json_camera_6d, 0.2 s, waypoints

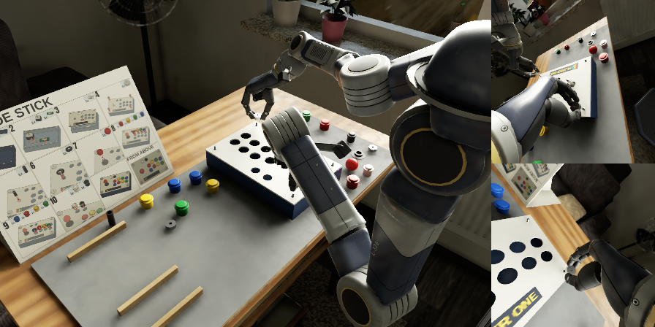R 35 -140 1168, -2 78 62, -94 -22 25, 16, tips 16 31 124, 23 61 125, 7 63 125, -10 43 56, -22 42 51. L 110 41 927, -2 78 62, -27 59 -76, 15, tips 15 -32 124, 24 -61 125, 6 -63 125, -10 -43 56, -22 -42 51. Base. Camera 715, 2 -78 -62
{"right": {"position": [0.035, -0.140, 1.168], "rotation": [-0.336, 0.580, -0.742, -0.942, -0.221, 0.254], "gripper": 0.016, "thumb": [0.016, 0.031, 0.124], "index": [0.023, 0.061, 0.125], "middle": [0.007, 0.063, 0.125], "ring": [-0.010, 0.043, 0.056], "little": [-0.022, 0.042, 0.051]}, "left": {"position": [0.110, 0.041, 0.927], "rotation": [0.964, 0.181, -0.195, -0.265, 0.594, -0.759], "gripper": 0.015, "thumb": [0.015, -0.032, 0.124], "index": [0.024, -0.061, 0.125], "middle": [0.006, -0.063, 0.125], "ring": [-0.010, -0.043, 0.056], "little": [-0.022, -0.042, 0.051]}, "base": [0.000, 0.000, 0.000]}

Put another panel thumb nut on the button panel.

{"right": {"position": [0.035, -0.140, 1.167], "rotation": [-0.331, 0.580, -0.744, -0.943, -0.216, 0.252], "gripper": 0.001, "thumb": [0.017, 0.051, 0.118], "index": [0.022, 0.052, 0.121], "middle": [0.006, 0.052, 0.119], "ring": [-0.011, 0.042, 0.056], "little": [-0.021, 0.040, 0.052]}, "left": {"position": [0.110, 0.047, 0.932], "rotation": [0.963, 0.174, -0.204, -0.268, 0.595, -0.758], "gripper": 0.001, "thumb": [0.018, -0.059, 0.112], "index": [0.022, -0.048, 0.120], "middle": [0.005, -0.048, 0.118], "ring": [-0.010, -0.043, 0.056], "little": [-0.022, -0.042, 0.051]}, "base": [0.000, 0.000, 0.000]}
